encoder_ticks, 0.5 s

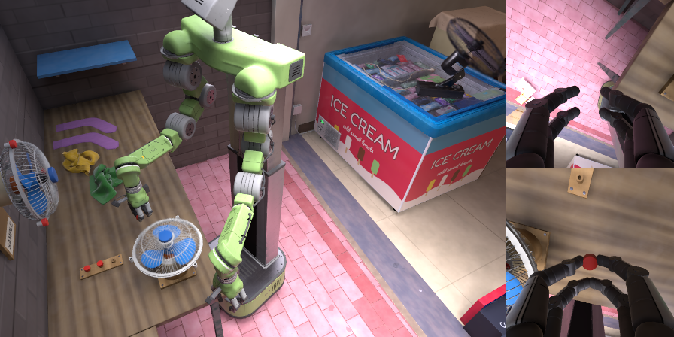R joints -18 -34 89 45 138 122 -112, 437 -78 142, 2 1 -100, -2 -100 -1, 14, tips 18 -14 144, 18 16 145, -18 4 141, -18 -5 142. L joints 35 -21 71 51 135 128 -163, 410 424 124, 0 -1 -100, 13 -99 1, 30, tips 18 23 147, 18 -23 147, -18 -23 146, -18 23 147. Torso joints 821. Base. Camera 717 860 1196, -51 -53 -68, -72 69 0
1840,1659,3056,2560,3622,3432,771,14,18,-14,144,18,16,145,-18,4,141,-18,-5,142,2442,1813,2855,2632,3581,3499,199,30,18,23,147,18,-23,147,-18,-23,146,-18,23,147,821,0,0,2048

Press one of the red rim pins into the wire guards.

1649,1466,3143,2729,3550,3550,497,0,18,28,113,18,-39,94,-18,-41,97,-18,40,97,2441,1808,2874,2615,3586,3491,205,30,18,23,147,18,-23,147,-18,-23,147,-18,23,147,820,0,0,2048
